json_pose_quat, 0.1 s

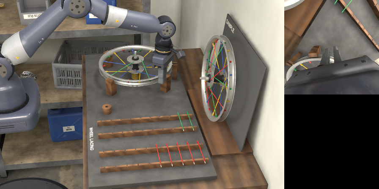R 666 -8 124, -3 -4 -100, -58 -82 5, 14. Base. Camera 334 -1432 1036, 14 82 -56, 98 -17 0
{"arm": {"position": [0.666, -0.008, 0.124], "rotation": [0.021, 0.953, -0.303, -0.008], "gripper": 0.014}, "base": [0.000, 0.000, 0.000]}

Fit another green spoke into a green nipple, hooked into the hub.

{"arm": {"position": [0.678, -0.066, 0.112], "rotation": [0.012, 0.878, -0.479, -0.001]}}
